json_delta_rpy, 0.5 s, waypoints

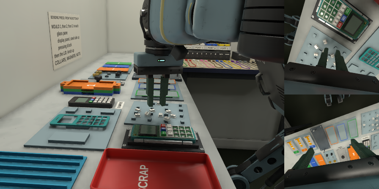R 409 -139 323, 0 0 -100, 0 100 0, 110. L 440 248 62, 0 0 -100, 93 37 0, 22. Base. Camera 399 785 250, 14 -94 -31, -99 -15 2

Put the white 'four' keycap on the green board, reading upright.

{"right": {"position": {"x": 0.1, "y": -0.1, "z": -1.3}, "rotation": {"roll": 0.0, "pitch": 0.1, "yaw": 0.0}}, "left": {"position": {"x": 15.9, "y": -61.4, "z": -23.2}, "rotation": {"roll": -0.2, "pitch": 0.0, "yaw": 11.4}}, "base": {"forward": -0.2, "left": 0.1, "turn_left": 0.0}}
